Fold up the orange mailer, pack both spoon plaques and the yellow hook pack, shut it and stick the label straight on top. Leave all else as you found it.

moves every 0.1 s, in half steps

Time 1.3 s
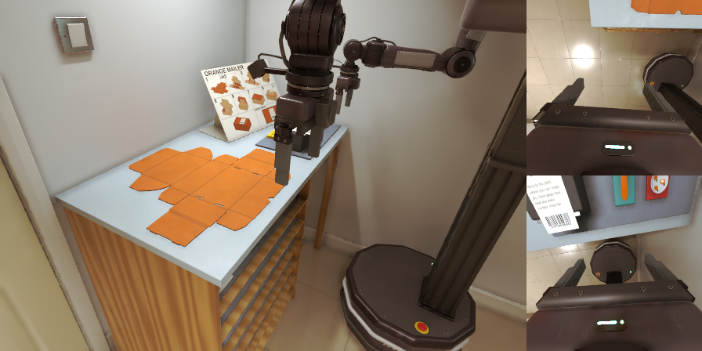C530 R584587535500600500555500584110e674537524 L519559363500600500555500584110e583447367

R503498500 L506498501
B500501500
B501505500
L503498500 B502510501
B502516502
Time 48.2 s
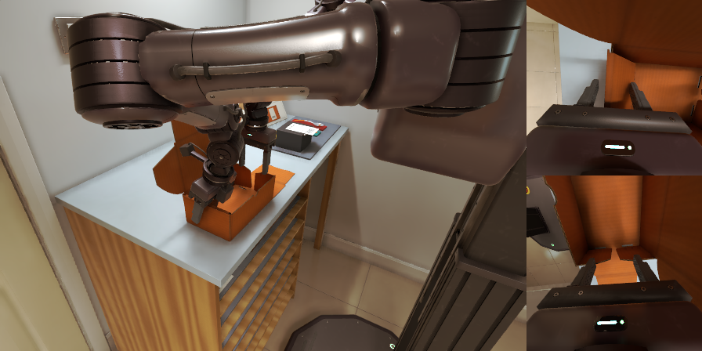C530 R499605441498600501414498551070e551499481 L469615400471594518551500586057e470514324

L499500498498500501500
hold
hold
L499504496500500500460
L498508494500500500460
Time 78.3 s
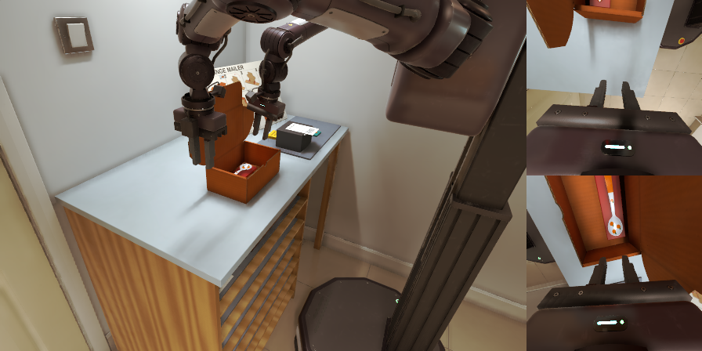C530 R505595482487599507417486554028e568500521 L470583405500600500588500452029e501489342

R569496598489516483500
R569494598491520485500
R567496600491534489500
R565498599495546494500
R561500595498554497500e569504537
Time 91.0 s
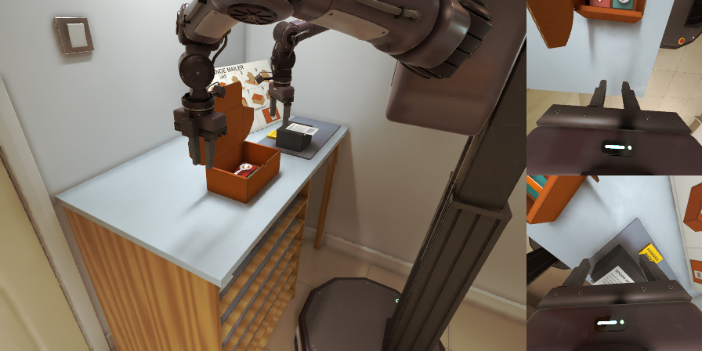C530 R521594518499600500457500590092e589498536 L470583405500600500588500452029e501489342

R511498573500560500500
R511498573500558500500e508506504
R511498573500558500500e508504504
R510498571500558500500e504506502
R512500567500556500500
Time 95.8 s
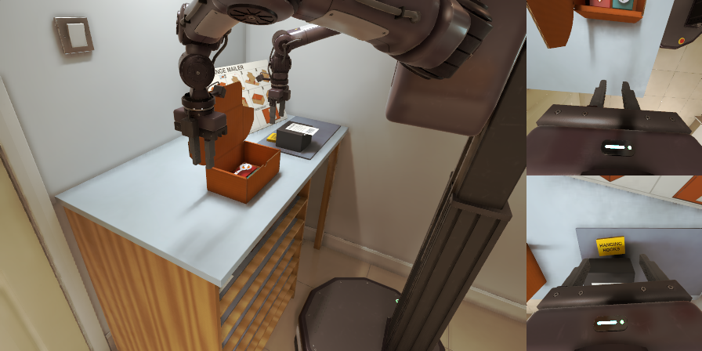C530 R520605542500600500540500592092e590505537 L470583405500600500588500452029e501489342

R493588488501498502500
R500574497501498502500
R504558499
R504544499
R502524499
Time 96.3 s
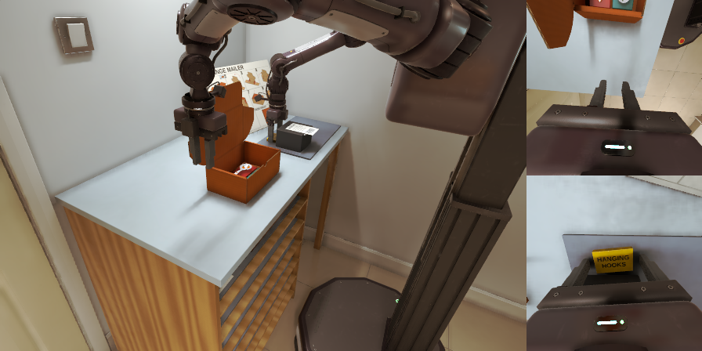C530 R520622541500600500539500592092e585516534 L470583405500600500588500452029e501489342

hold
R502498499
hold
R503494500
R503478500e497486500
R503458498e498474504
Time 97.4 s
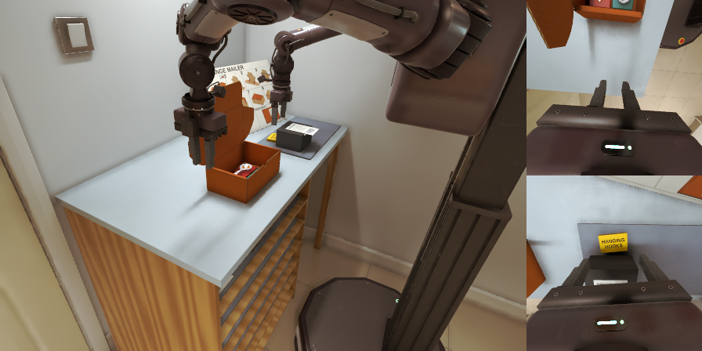C530 R523601539499600501539500592092e593505538 L470583405500600500588500452029e501489342

R515452493e510468503
R509474495
hold
hold
hold
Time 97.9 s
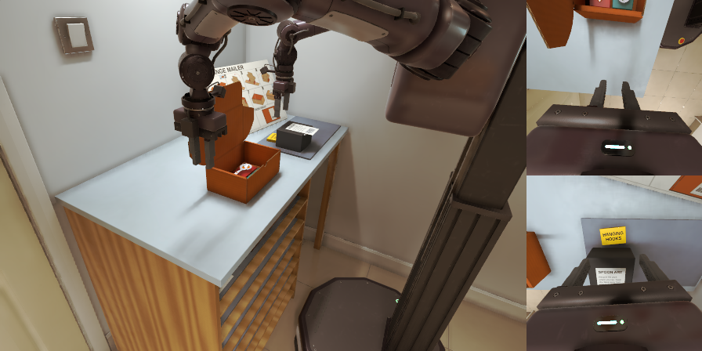C530 R525594539500600500539500592092e595500539 L470583405500600500588500452029e501490342

R497522502
R491548505
R483574508
R480588510
R488582507
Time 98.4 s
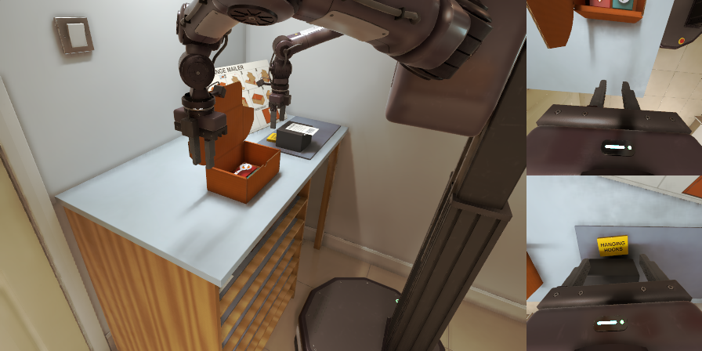C530 R521609541500600500539500592092e588508536 L470583405500600500588500452029e501490342

R495566504e471534482
R500552500e475526484
R502540499
R503522500
hold
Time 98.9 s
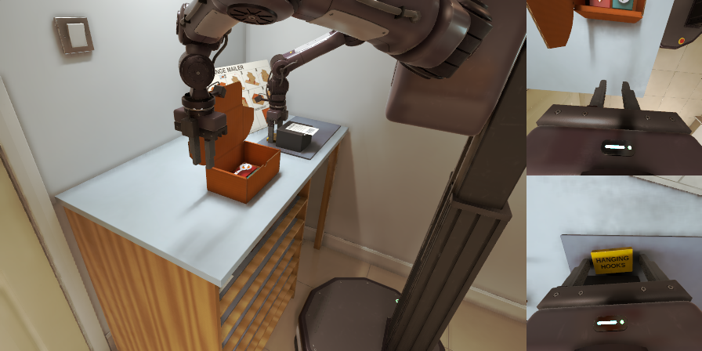C530 R520623541500600500539500592092e584515533 L470583405500600500588500452029e501489342

hold
hold
hold
R502498499500500500472
hold
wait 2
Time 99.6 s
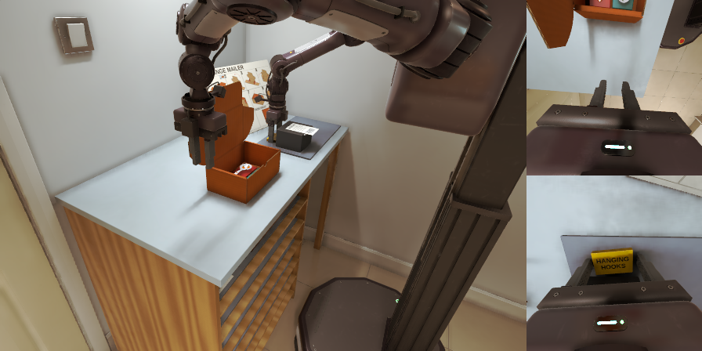C530 R520623541500600500539500592075e584515533 L470583405500600500588500452029e501489342

hold
hold
hold
hold
R498474501
R495446504
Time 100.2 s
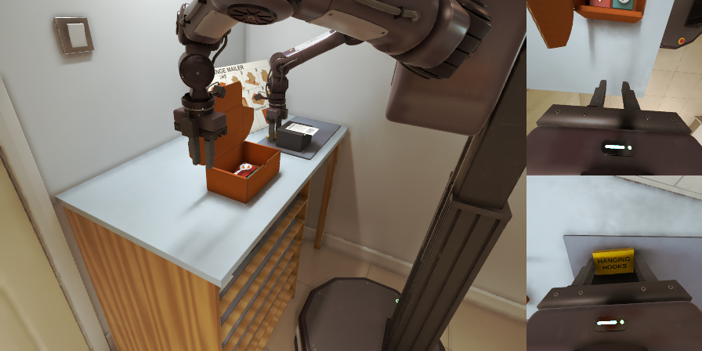C530 R519619541500600500539500592068e584514534 L470583405500600500588500452029e501489342

R494420505
R496404501500498500500
R497404490500484500500e505452504
R502420476499470498500e498454497
R503450465499456498500e498464497
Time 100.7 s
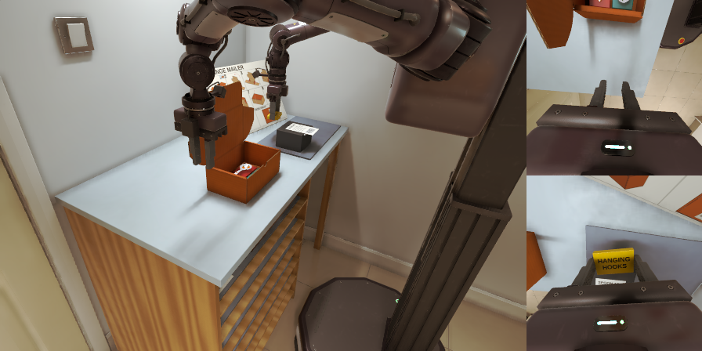C530 R518596539499600500524500597068e588502536 L470583405500600500588500452029e501490342

R502474458500448500500e494478495
R506492452500442500500
R505496451500440500500
R505498451500440500500
R508498451500440500500
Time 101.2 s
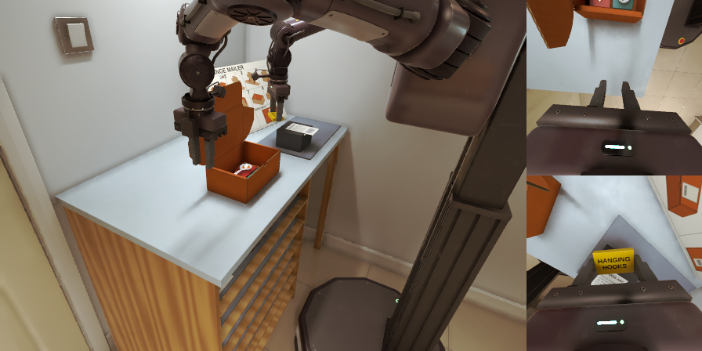C530 R519595526500600500468500595068e587497535 L470583405500600500588500452029e501489342

R508498451500440500500
R505498451500440500500e484486489
R502498448500442500500e478484484
R499498443500444500500
R493498432500448500500
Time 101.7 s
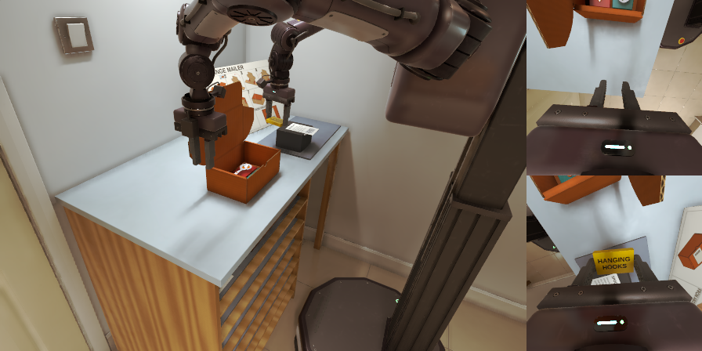C530 R519594511500600500423500564068e584494533 L470583405500600500588500452029e501490342

R480498419500456500500
R465500403500470500500
R452502393498486501500e424510438
R445504391e424510428
R444502392
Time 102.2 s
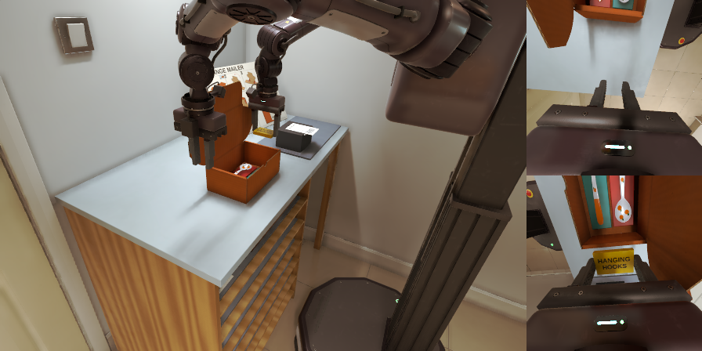C530 R506595483500600500412500548068e567494519 L469583405500600500588500452029e501489342

R448502394500500500500
R448500401
R460502419
R473500442
R488500471
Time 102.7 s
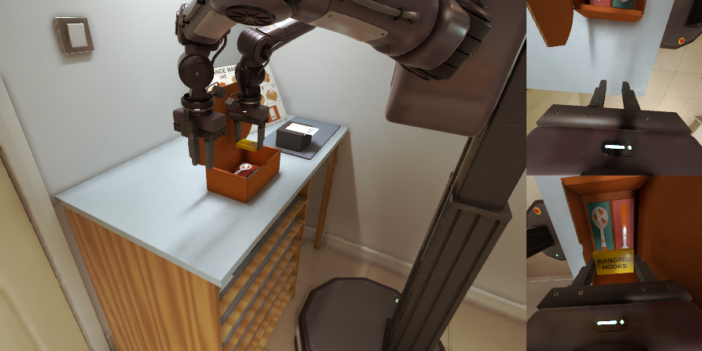C530 R494596461500600500412500548068e554499499 L469583405500600500588500452029e501489342

hold
hold
R504498502
hold
R502498499
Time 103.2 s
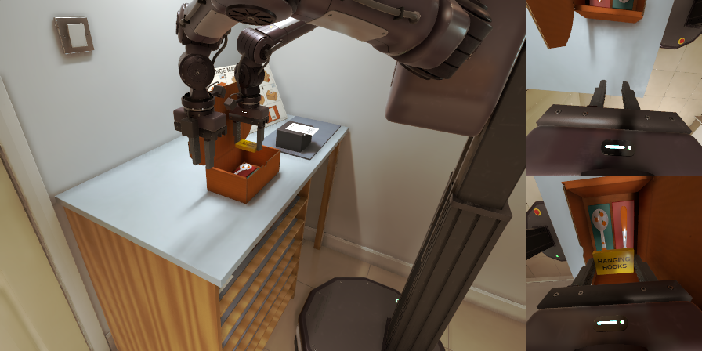C530 R494596461500600500412500548068e553499498 L470583405500600500588500452029e501489342

R503508500
R504528502
R502548503
R501564502e491538482
R503568500e491538479
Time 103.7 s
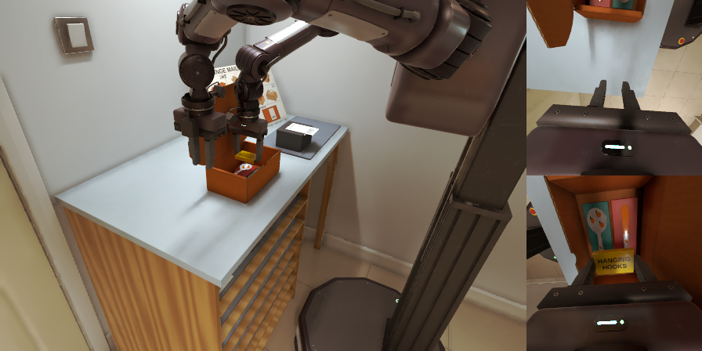C530 R494608461500600500412500548068e552505496 L470583405500600500588500452029e501489342

R504558499
R504542502
R504530502
R503518500
hold
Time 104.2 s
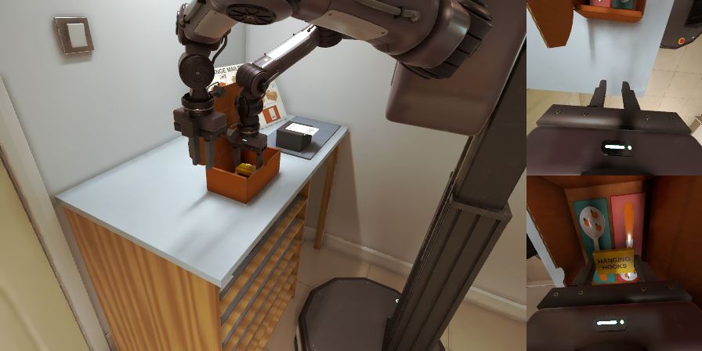C530 R494618461500600500412500548068e551512494 L470583405500600500588500452029e501489342

R503500500
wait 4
R502498503
R504498505
hold
hold
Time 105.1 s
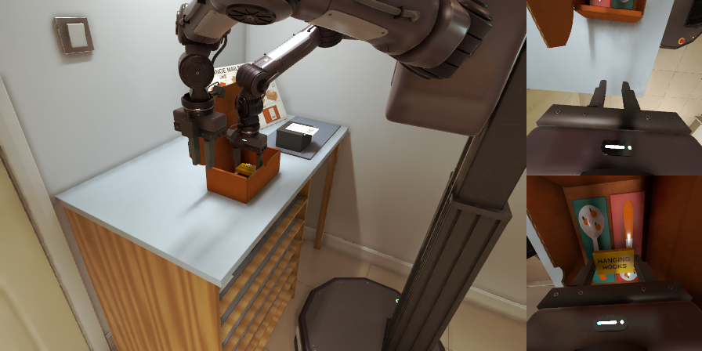C530 R494618462500600500412500548068e551512494 L470583405500600500588500452029e501489342

hold
R503498500500500500515
hold
hold
hold
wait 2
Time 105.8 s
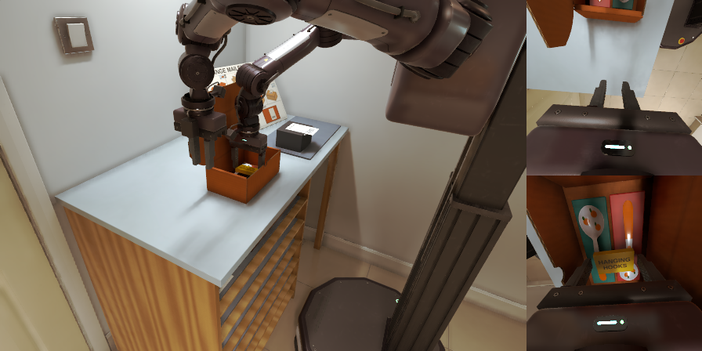C530 R494618462500600500412500548083e551512494 L470583405500600500588500452029e501489342

hold
hold
R503494500 L503494500
R503482500e498486494 L503484500e498488504
R503468500e498470494 L504468502e496470505
R503454500e499460496 L504454502e498458507
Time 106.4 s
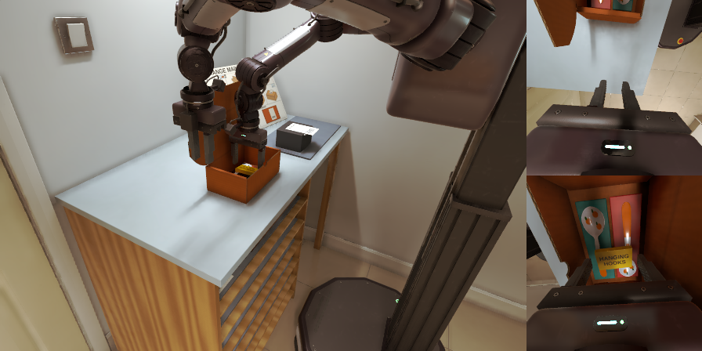C530 R494613461500600500412500548083e551508494 L469578405500600500588500452029e501486342

R506450501e499458498 L506448501e498458504
R504452502e499460498 L504450499e498460504
R503458500e498464494 L503458500e496462505
R503460500e498464494 L503460500e496460505
R503458500e498462494 L503458500e498460507
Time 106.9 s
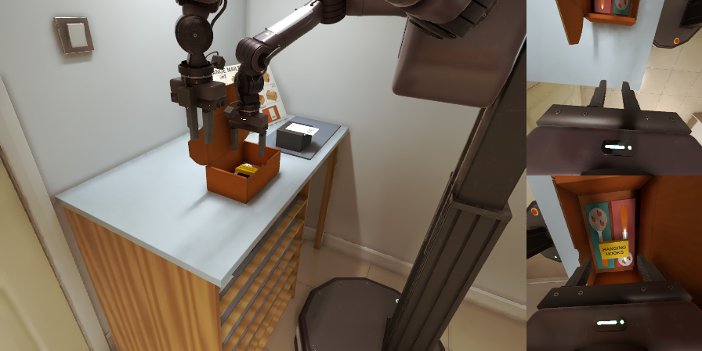C530 R494600462500600500412500548083e551496494 L470565405500600500588500452029e501474342

R504462499e498466494 L503462500e498464507
R504466499e498470494 L503466500e496468505
R504464502e498470494 L503464500e496466505
R504470502e498472491 L503470500e495466506
Re498484491 Le495478509
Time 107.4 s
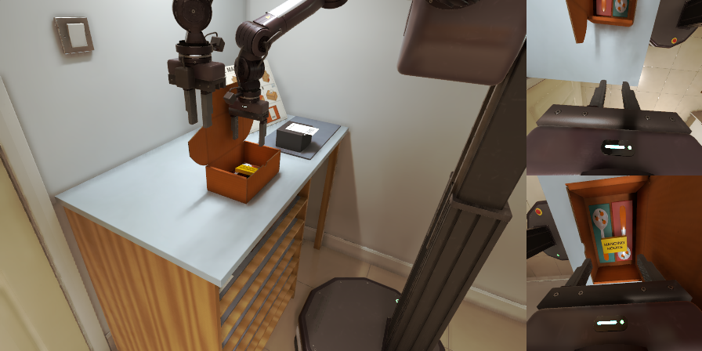C530 R494592461500600500412500548083e551486494 L470557405500600500588500452029e501464342

R503496500
R501498502 L503498500
hold
hold
R518484519501500502460 L499500506500500500503
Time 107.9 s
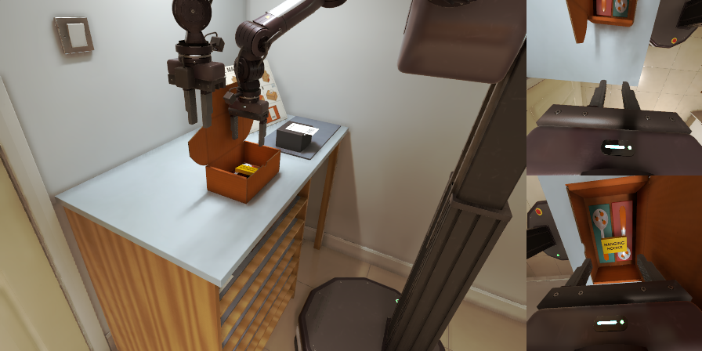C530 R494592462500600500412500548083e551486494 L469557405501600500588500452029e501464342

R533470543501500502460 L496504511
R548456564498500501460 L492510519
R557446580 L487514523
R560440590499502498461 L484518525503500500500
R550440590e554452567 L481524528510500497500
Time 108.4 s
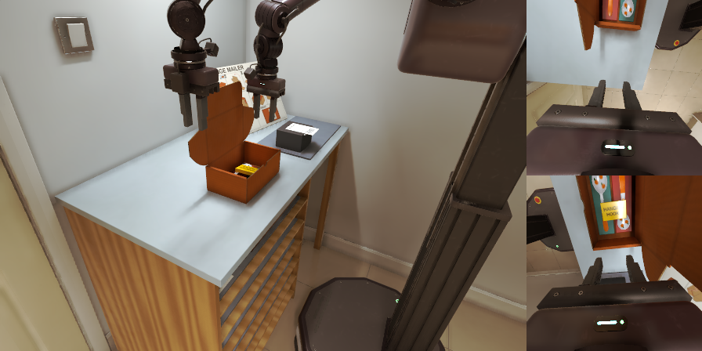C530 R507578482499600500413499548043e563476515 L465562411501600502588500452032e498465348

R517452581 L475536537527500486500
R481464570 L470546546543500477500
R457476559 L466550547552500472500
R448484548 L467544546553500474500
R458490538 L475534537544500478500
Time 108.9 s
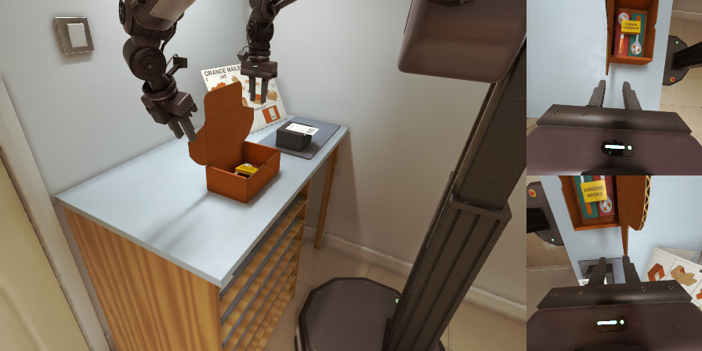C530 R499571499500600500413500548030e566470518 L456574423523589540588499452032e496478350

R474490528501500502500 L485522527533500484500
R489492516 L498508517519500492500
hold
hold
hold
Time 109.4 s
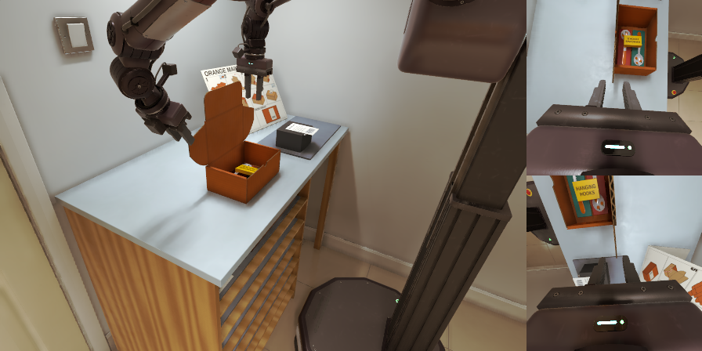C530 R497570502499600500412499548030e565470517 L455576426527582550588500452032e496484352

hold
hold
R504500502
R504502502 L504498502
hold
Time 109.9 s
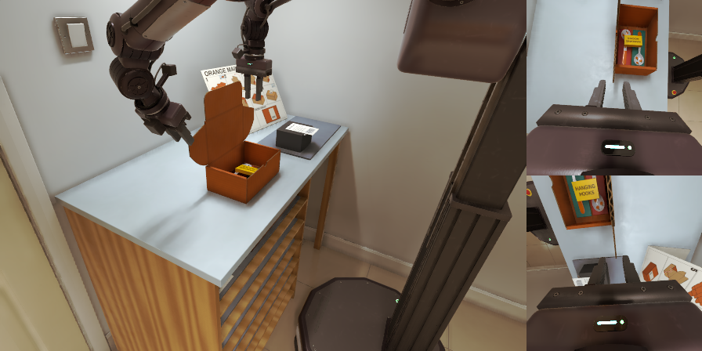C530 R496570502499600500412500548030e565470516 L455576426527582550588500452032e496484352

hold
hold
R500514500499500498500 L506510508499500498500
R498530501496500495500 L508524517498500497500
R501538502 L510532523498500497500
R501540502 L513532523
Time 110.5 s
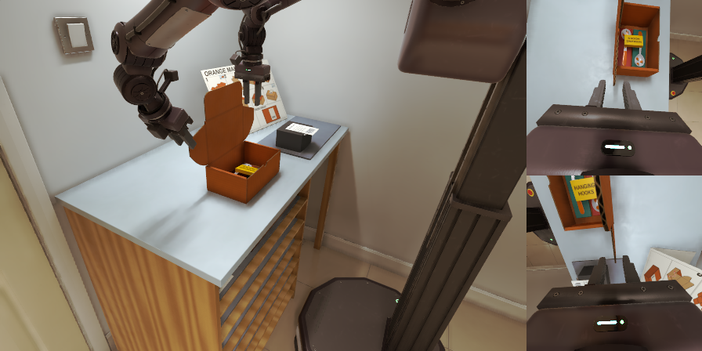C530 R496576502502600498412502548030e562474514 L456581428529582549588498452032e495486356

R504538499 L516530521
R507532499 L516526518
R504518499 L513514510
L507504502
hold
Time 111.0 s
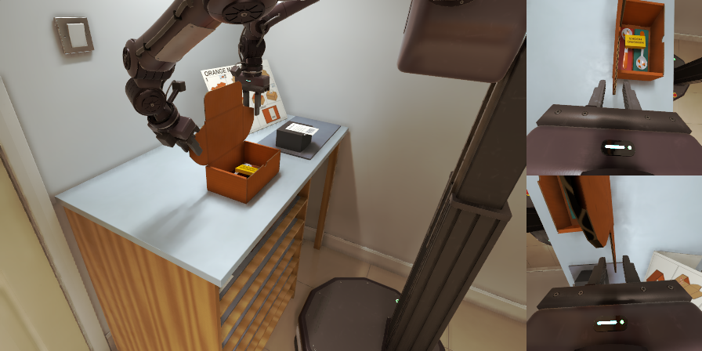C530 R496583502502600498412502548030e561479513 L458587432529582549588498452032e495490359

hold
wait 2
R506498501 L503496500
R506496501
hold
hold
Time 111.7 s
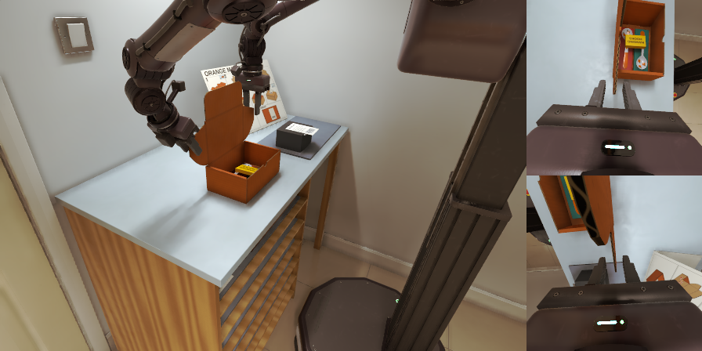C530 R496583502502600498412502548030e562479514 L458587432529582549588498452032e495490359

hold
R506500501500500500470 L504498499500500500469
hold
hold
R503498500
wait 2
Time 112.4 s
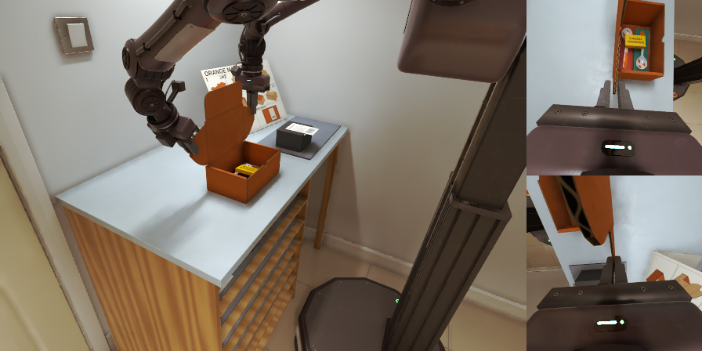C530 R496583502502600499412502548002e562479513 L458587432529582549588498452006e495490359

hold
hold
hold
hold
R510498497500514500500e496498498 L512498499500486500500
R518498491503528500500 L519498495500472500500
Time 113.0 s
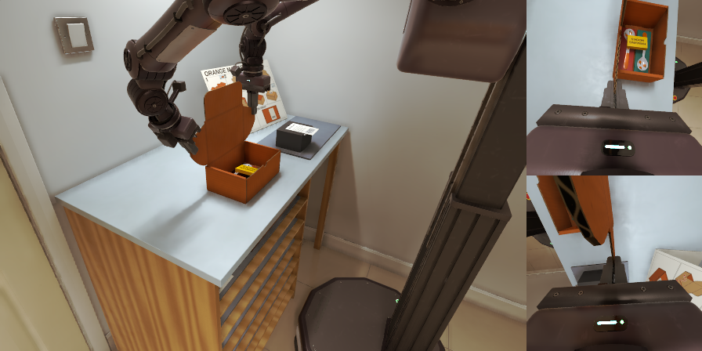C530 R497583501501600499416502555002e562478514 L459587432525582551591498459002e496490356

R522498486503538500500 L527498492501462502500e517506434
R525498483501546502500 L531498494501456502500
R524500482501550502500 L530498497501454502500
R521500481501550502500 L530498499501454502500
R517500479501548502500 L530498502501452502500
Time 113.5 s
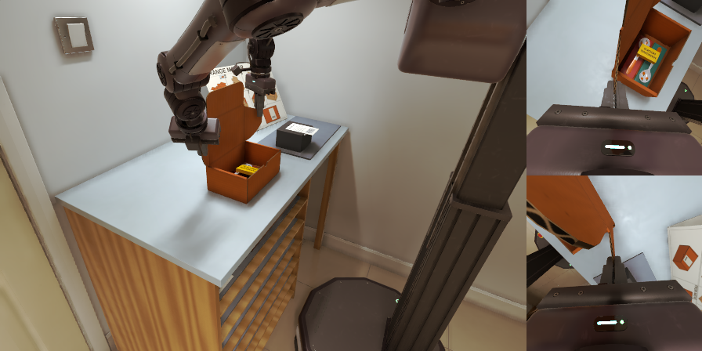C530 R502583496499600500447499585002e566480519 L466587430499582557600501501002e503492336

R516500478501548502500 L529498505501452502500
R514498476501548502500 L529498505503452500500
R513500475500548500500e495510494 L529500508503454500500
R512500476500550500500 L529500511503454500500e501510502
R507500477501548502500 L527500512502454503500e497512510
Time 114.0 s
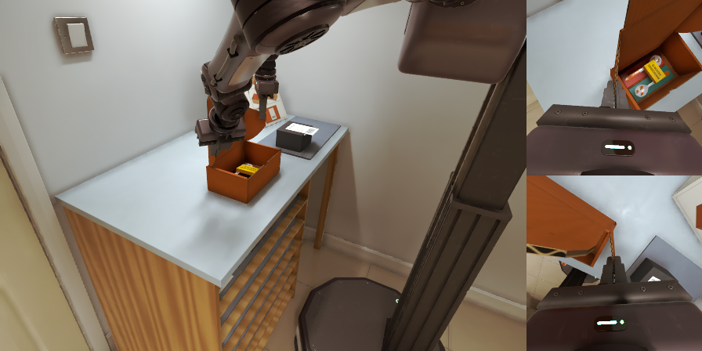C530 R505583490498600501487499599002e567483520 L472587431475581552591501542002e507495330

R504500476500548503500 L525500516502454503500e494518518
R503502475500548503500 L525500516504454502500e490520526
R502500476500548503500 L523500520504454502500
R500502474500548503500 L522502521504454502500
R498502474501548504500 L520502520505454504500
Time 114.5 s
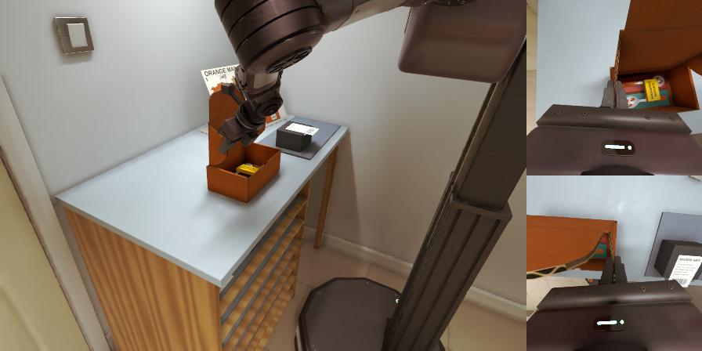C530 R504584483495600503537499593002e566488518 L478587436450579535558501581002e505501337

R499504476502544509500 L520504520508456507500
R508510481505530516500 L521510514511470514500e488518543
R515516486510516523500 L521516507514486522500e481490538
R517518486511508524500 L518518501514494525500e474476548
R517518489513502523500 L516518498514500525500e469474575
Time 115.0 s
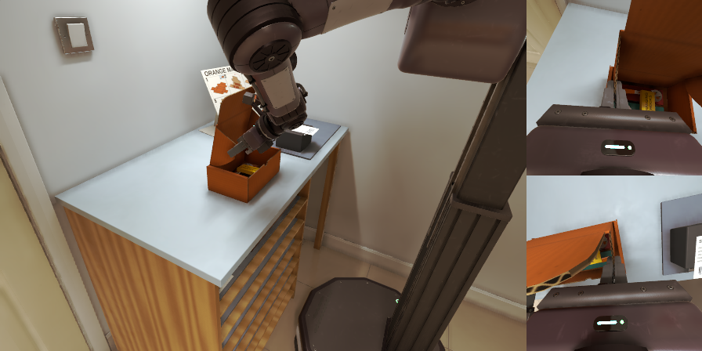C530 R506587478478597513556502583002e568492520 L483591437431565531539498592002e500503348

R514518492513500523500e509522505 L512520496513502523500e471476596
R512516493510498520500e514530505 L509518495509502521500e482492598
R510514497509498515500e514532505 L507516502508504517500e503532559
R510512497508500514500e514532502 L507514499508502517500e520568522
R511512494508500514500e513532500 L509514495508502517500e528576514
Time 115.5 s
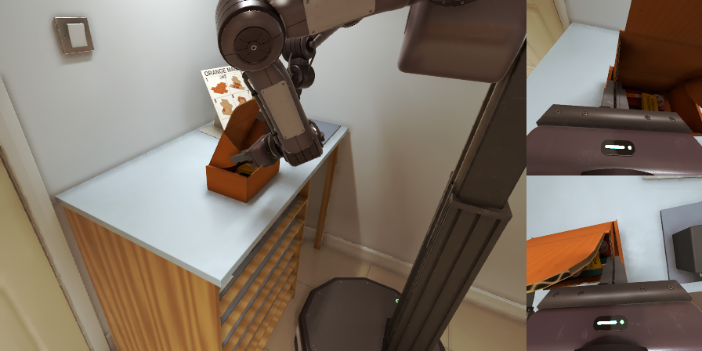C530 R509592477461589522555504583002e572500521 L485595436421549537540496592002e498506368

R508510494507500512500e513526500 L506514495507502515500e527564509
R508510497506500511500e510522500 L506512498505502514500e525550509
R506508498505500509500e508518501 L519514511506504508500e535560483
R506508498505500509500e508516501 L524514517508504507500e558584435
R505506496506500508500e506514498 L510510500503504510500e572582404
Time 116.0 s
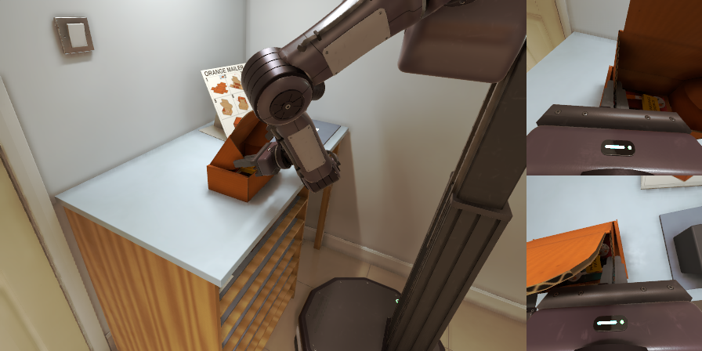C530 R510595477450582528555505583002e575506522 L487598437415536539539493592003e509525365

R505504494 L499504488499506508500e548542428
Le514508469
L497500500
R500500500499500498500
hold
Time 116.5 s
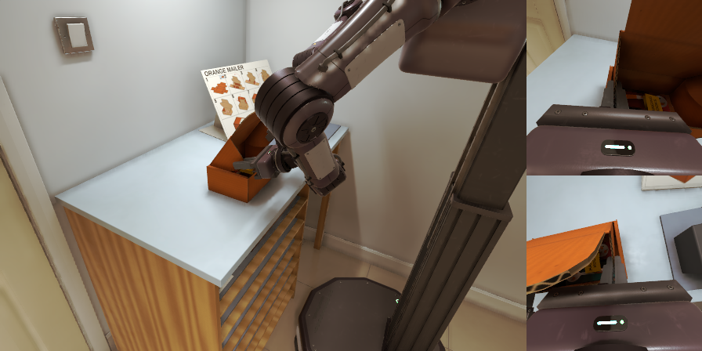C530 R510595476449581528555505584002e575507522 L486598435416535540541495591002e515530356

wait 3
R502500499499500498540
R502500499499500498540
R502500499499500498540
R502500499500500497540
R502500499500500497540
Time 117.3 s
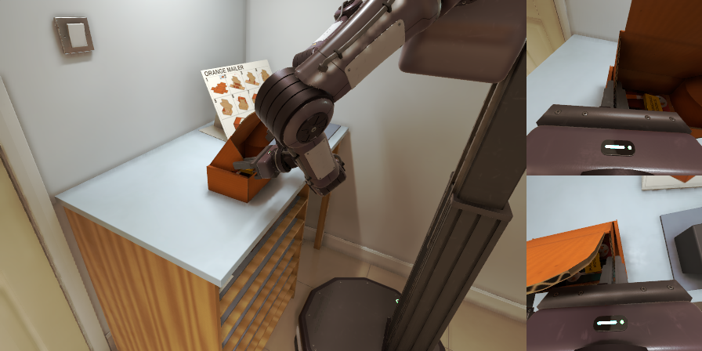C530 R510595476449581528555505584010e575507522 L486598435416535540541495591002e515531356

R502498499499500498540
R503498500500500500540
R501498502500500500540
R502500499500500500540
R500498500500500500540
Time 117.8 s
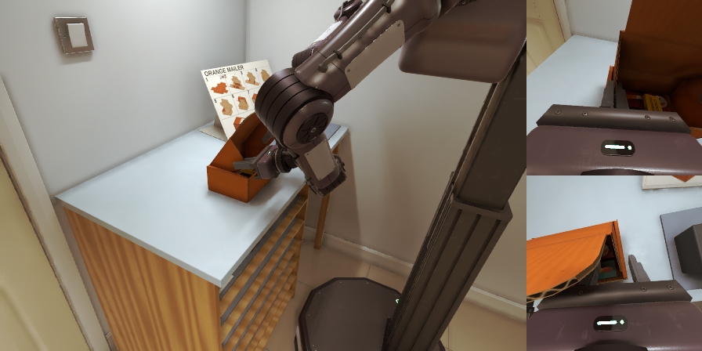C530 R510595476450582528555505584059e575507522 L486598436415535540541495591002e515531356

R503500500500500500532
hold
hold
R502498499
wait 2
R509486495e508508504
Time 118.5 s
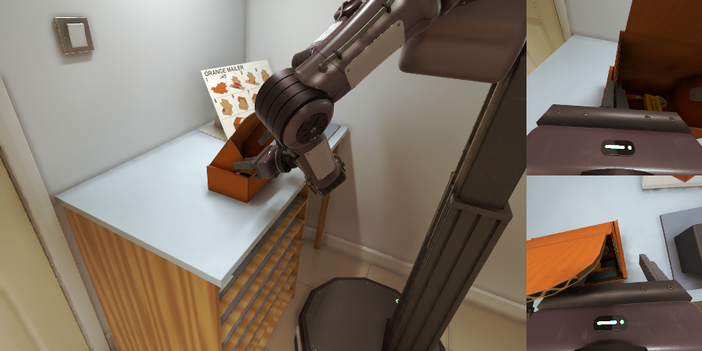C530 R510595476450582528555505584091e575507522 L486598436415535540541495591002e515531356

R521466488e525526506
R533446490502492496500e530526509
R537428499507478489500e518498514
R534424511511466481500e507468522
R526430523514456476500e502434532
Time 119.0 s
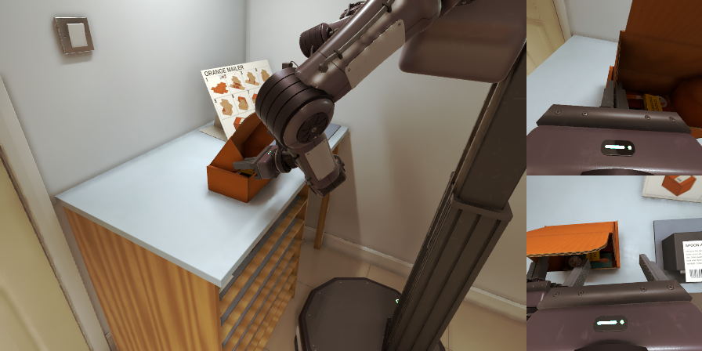C530 R518580475452584524541498591091e581508526 L486598436415535540541495591002e515531356

R523436530516450472500e499406534
R523436533518448471500e498388530
R520436532516448472500e504382522
R518438529516448472500e507386512
R500444513514446476500e502392499
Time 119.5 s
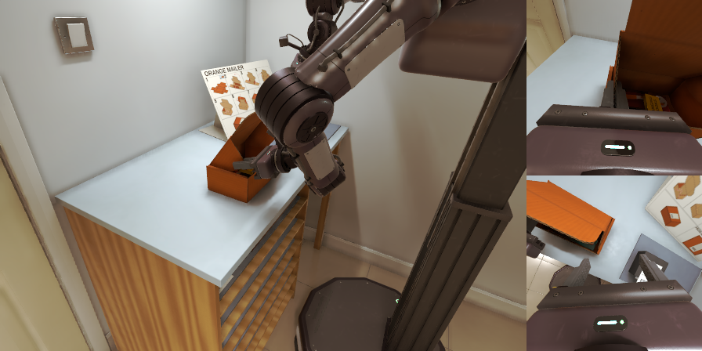C530 R523563483465592517491478597091e582479533 L486598436415535541542495591002e515530356

R470456491511442484500e484410479
R441466470507440489500e474442472
R422472455504440495500
R414478445502440496500
R416480444502442499500
